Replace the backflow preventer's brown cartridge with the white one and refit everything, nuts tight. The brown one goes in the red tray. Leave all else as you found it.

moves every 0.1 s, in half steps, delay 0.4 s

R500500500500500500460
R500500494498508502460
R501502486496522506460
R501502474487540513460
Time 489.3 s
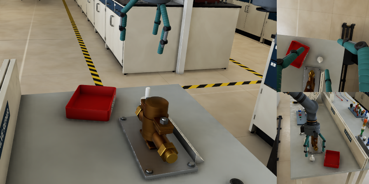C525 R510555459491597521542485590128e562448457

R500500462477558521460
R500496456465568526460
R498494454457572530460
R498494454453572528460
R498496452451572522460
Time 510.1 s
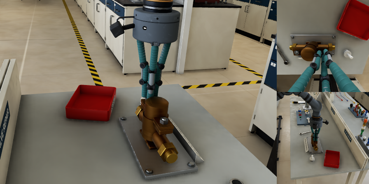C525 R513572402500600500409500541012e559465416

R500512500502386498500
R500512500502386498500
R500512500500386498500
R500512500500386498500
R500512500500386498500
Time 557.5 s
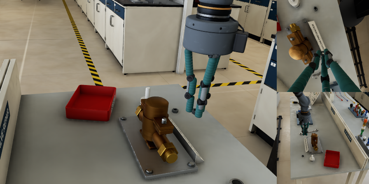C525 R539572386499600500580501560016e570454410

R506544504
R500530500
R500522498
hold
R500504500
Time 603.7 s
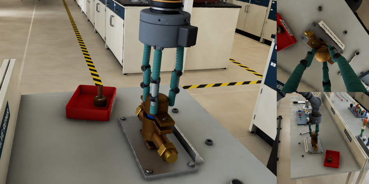C525 R517571390500600500597500525053e559463412

R500502500
R500500500500500500513
hold
hold
hold
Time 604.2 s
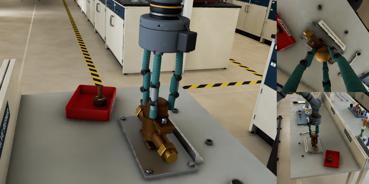C525 R517573390500600500597500525053e558464412

hold
hold
R502470504
R506444510500504502470
R513446527495512512500
R518466543491518520500
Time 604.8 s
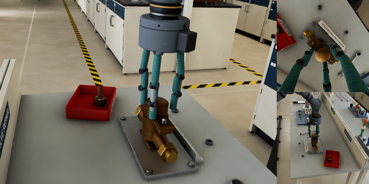C525 R517573390500600500597500525066e558464412

R518482547487518523500
R516490545487518525500
R518500547487520523500
R524508551489524520500
R527526563493528512500
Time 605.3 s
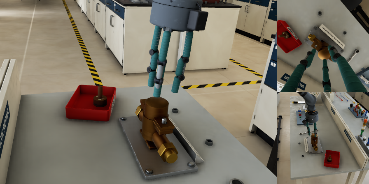C525 R519563396489599495598511516048e567453418

R529540569496530504500
R527550567498532492500
R523552561501528484500
R520546543503522480500
R517534531503516480500e480528499
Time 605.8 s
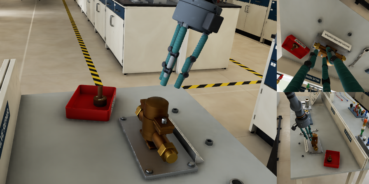C525 R525566411470595490595529492036e576445426

R517530527503512478500e484530499
R519534531505514474500e470530505
R516540535505516474500e455536512
R512546533503516480500e455538514
R511544523500512490500
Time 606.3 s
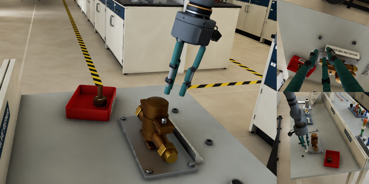C525 R530577423483599496595515471036e567450430

R508526510
R502508504502502500500
hold
hold
R500508500500506500491
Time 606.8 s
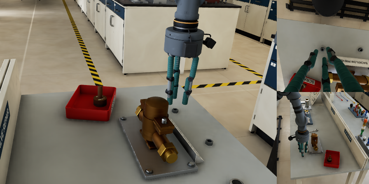C525 R534588431500600499592500460036e557459433

R500518500500514500500
R498524500500518500500
R498524500500516502500
R500522500500510502500
R502520500
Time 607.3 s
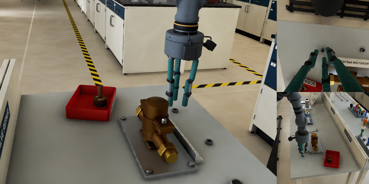C525 R534590431500600500590500457031e556461433

R500512500
hold
hold
R500500500500500500485
hold
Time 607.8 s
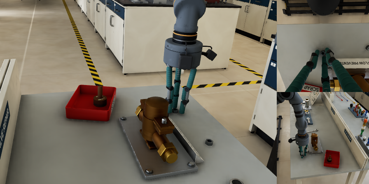C525 R534595431500600500585500448027e553466432

hold
hold
hold
hold
R500500500500500500494
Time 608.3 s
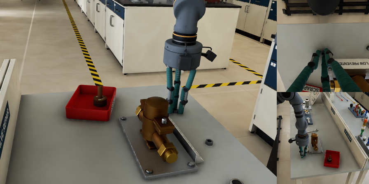C525 R534596431500600500585500448017e553466432

hold
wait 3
R500472500
R496444496500496500500
R487430481500486498500
R476430465500476498500
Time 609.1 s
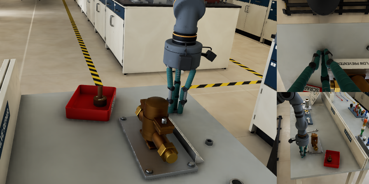C525 R534596431500600500585500448016e553466432

R462434450500470498500
R457438442500468500500
R455442440500468500500
R453444438500468500500
R451452436498468500500
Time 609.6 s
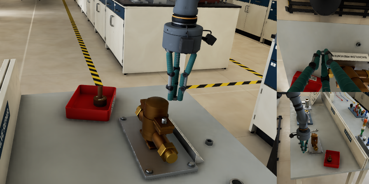C525 R532584429500600500589500454016e560457431

R451462434498468500500
R459482444500474500500
R468500458500482502500
R483506477498490502500
R494504492
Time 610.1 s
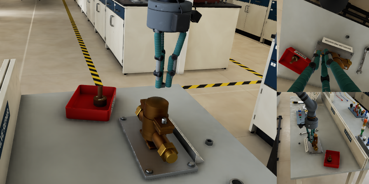C525 R519567411500600500599500484016e562455424

hold
hold
R500518500
R500534500
R500534500
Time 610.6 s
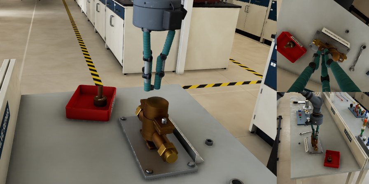C525 R513565402500600500600500499016e559459420

R500524500
R502518500
R502514500
R500508500
hold
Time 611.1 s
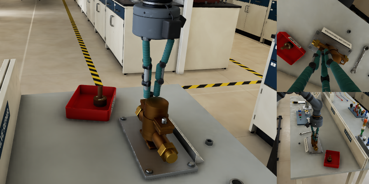C525 R513570402500600500600500499016e557462419

hold
R500506500500516500500
R500506500500532500500
R500506500500538500500
R500506500500538500500
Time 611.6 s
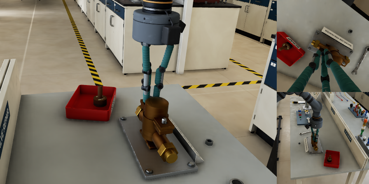C525 R513573402500600500600500499016e556463419

R500506500500540500500
R500506500500540498500
R500506500500538498500
R500506500500538500500
R500506500500540500500
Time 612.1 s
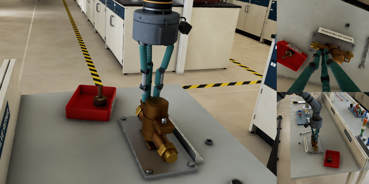C525 R513573402499600500597501477016e557463418

R500506500500538500500
R500506500500522500500
R500506500500508500500
hold
hold
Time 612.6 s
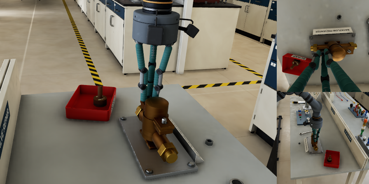C525 R513573402500600500581500442016e557463418

R500502500500500500510
R500500500500500500504
R500494500
R500488502
R500490502
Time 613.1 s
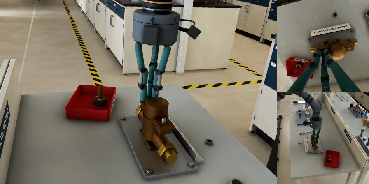C525 R513573402499600500575500434016e557463417

R500494500
hold
hold
R500500500500500498492
hold
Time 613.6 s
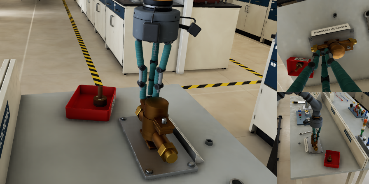C525 R513571402499600500575500434020e558462418

R500500500500500500500
R500500500
R500502500
R500508500
R500514500500508500500
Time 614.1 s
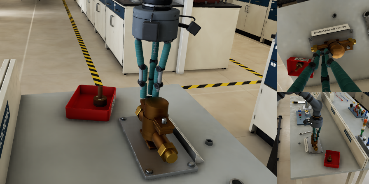C525 R513571402500600500575500434015e558463418

R500512500500546500500
R500512500500586500500
R500512500500606500500
R500512500500610500500e509516488
R500512500500612500500
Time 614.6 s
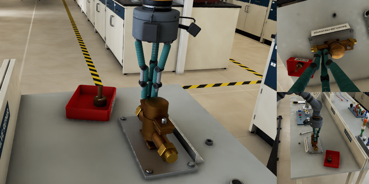C525 R513571402500600500573500432012e558463418

R500512500500612500500
R500512500500610498500
R500512500500610498500
R500512500502612500500
R500512500502612500500
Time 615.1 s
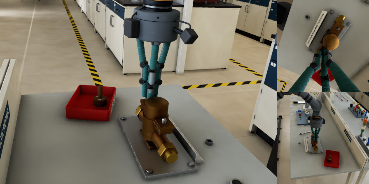C525 R513572402499600500491500400012e560465416

R500512500500612500500
R500512500500612500500
R500512500500610500500
R500512500502610500500
R500512500502612500500
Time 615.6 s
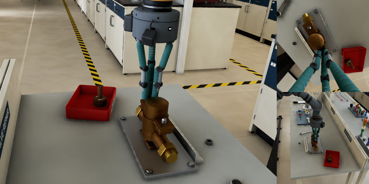C525 R513572402500600500410500456012e561467415

R500512500500612500500
R500512500500610500500
R500512500500604500500
R500512500500566500500
hold
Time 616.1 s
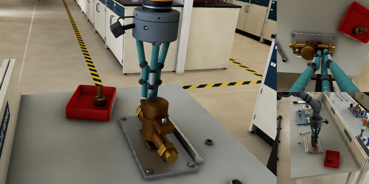C525 R513572402500600500416500554012e563469414

R500512500502504498500
hold
hold
R500504500
R500498500500492500500
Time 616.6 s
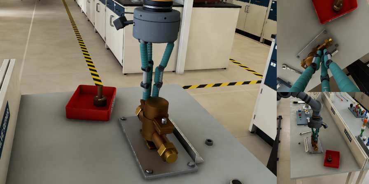C525 R513572402499600499470500595012e564471413

R500496500500456500500
R502498500500414500500
R500498500500394498500e496496502
R500500500500392498500
R498500500500390500500
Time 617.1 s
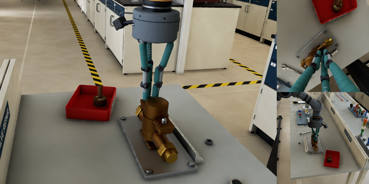C525 R513572402500600500469500595012e564470413

R500500500500390500500
R500500500500392498500
R500500500498392498500
R500502500498390498500
R500500500500390500500
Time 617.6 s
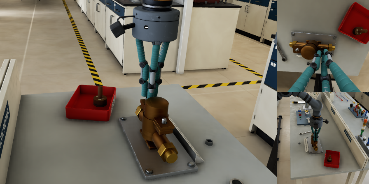C525 R513571402500600500405500533012e563468414

R500500500500392500500
R502500500500392500500
R500500500498390498500
R500500500500392498500
R500500502500392500500
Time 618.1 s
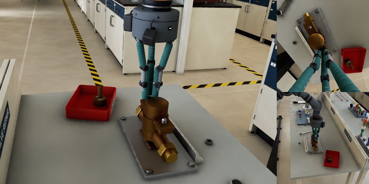C525 R513571402500600500417500445012e561466415

R500500500500390500500
R500500500500392498500
R498500500500392498500e496498504
R500500500500390498500
R502500498500390498500
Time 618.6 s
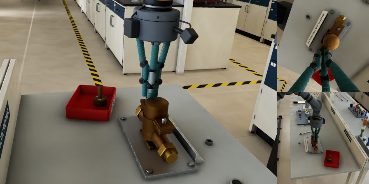C525 R513571402499600500513500401012e559463416

R500500500500392500500
R498500502498392500500
R500500500500390498500
R500502500500390498500
R500502500500390500500
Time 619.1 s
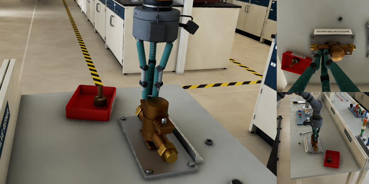C525 R513571402500600500586500450012e558463418

R500500502500392500500
R500498500500392500500
R500500500500400498500
R500500500500436498500
R500500500500476500500
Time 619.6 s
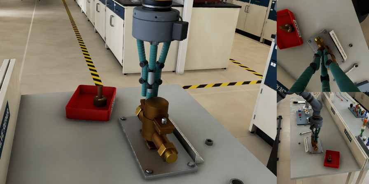C525 R513571402500600500583500556012e556462420

hold
hold
R500508500
R500516500500508500500
R500514500500546500500
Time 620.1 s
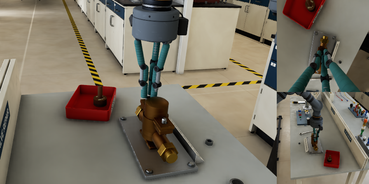C525 R513571402500600500528500596012e555461422

R500514500500588500500
R500514500500610498500e505508486
R500514500500614498500
R500514500500614500500
R500512500500614500500
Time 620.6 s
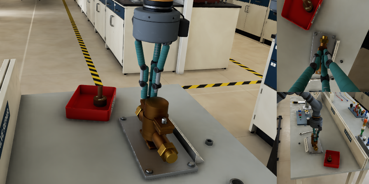C525 R513572402499600500541500591012e555462421

R500512500500614500500
R500512500500614498500
R500512500500614498500
R500512500500614500500
R500512500500614500500
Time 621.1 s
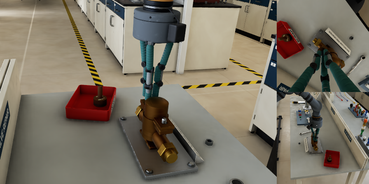C525 R513572402499600500599501512012e557462419

R500512500500614500500
R500512500500614500500
R500512500500616500500
R500512500500616500500
R500512500500614500500
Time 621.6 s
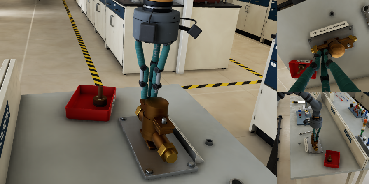C525 R513572402499600500560500420012e558463417

R500512500500612500500
R500512500500614500500e508518490
R500512500500614500500
R500512500500614500500
R500512500500614500500
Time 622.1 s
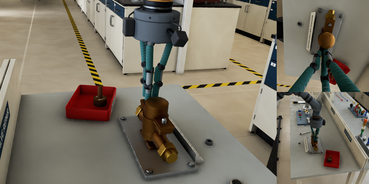C525 R513572402499600500470500405012e559465416

R500512500500614500500
R500512500500614500500
R500512500500614500500
R500512500500614498500
R500512500500614498500
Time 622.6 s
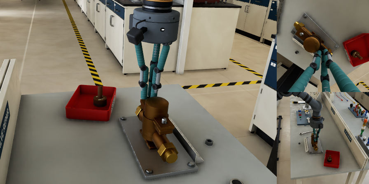C525 R513572402499600500403499478012e562468414

R500512500502614500500
R500512500502606500500
R500512500500568500500
R500512500500526500500
hold
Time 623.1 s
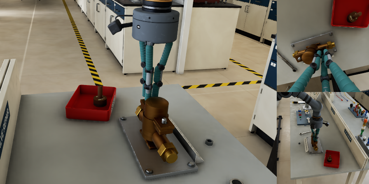C525 R513572402500600499440500580012e563470414

hold
R500504500
R500498500500494498500
R500496500500454498500
R500498500500412500500
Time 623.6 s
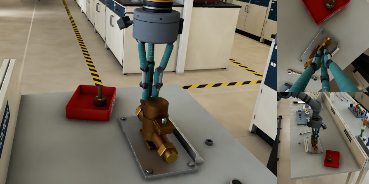C525 R513572402499600500486500599012e564471413

R500500500500392500500
R500500500500388500500
R500500500500388500500e498494502
R500500500500388498500
R500498500500388498500
